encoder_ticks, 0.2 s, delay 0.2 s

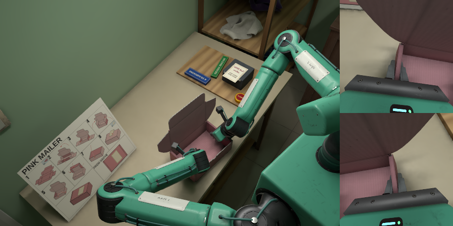R joints 88 25 -128 118 -149 68 -65, 519 -96 27, 56 1 -83, 3 -100 1, 9. L joints 80 34 -119 121 27 -75 109, 514 129 31, 57 3 -82, 4 -100 -1, 10. Torso joints 672. Base. Camera 0 525 1253, 48 -36 -80, -65 -75 -6
3045,2334,595,3390,350,2826,1314,9,2956,2432,695,3420,2354,1200,3294,10,672,0,0,2048

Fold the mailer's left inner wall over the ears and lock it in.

3030,2332,588,3380,320,2821,1323,8,2946,2423,683,3400,2345,1212,3306,8,670,0,0,2048
